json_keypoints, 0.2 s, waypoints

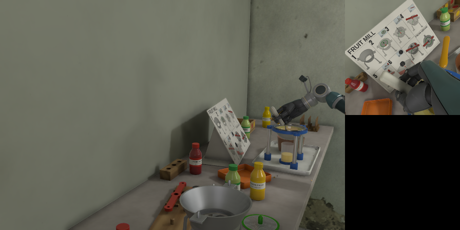R 659 -19 213, -18 83 -53, 96 4 -26, 0, tips 18 41 121, 23 58 124, 4 54 122, -9 29 85, -21 38 96. Base. Camera -640 843 540, 94 -27 -20, -28 -96 -1
{"arm": {"points": [680.1, -117.9, 277.4, 649.4, -18.9, 216.0, 668.7, -18.2, 210.8], "thumb": [18.3, 40.9, 121.3], "index": [23.5, 57.7, 124.5], "middle": [3.6, 53.6, 122.4], "ring": [-9.1, 29.4, 84.7], "little": [-20.6, 38.3, 95.8]}, "base": [0.0, 0.0, 0.000]}

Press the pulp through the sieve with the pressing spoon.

{"arm": {"points": [680.9, -118.1, 273.3, 649.5, -18.4, 213.6, 668.8, -17.4, 208.4], "thumb": [18.9, 61.2, 111.1], "index": [20.7, 43.7, 119.0], "middle": [4.6, 48.0, 119.6], "ring": [-9.8, 34.5, 92.3], "little": [-20.3, 40.2, 97.4]}, "base": [0.0, 0.0, -0.001]}
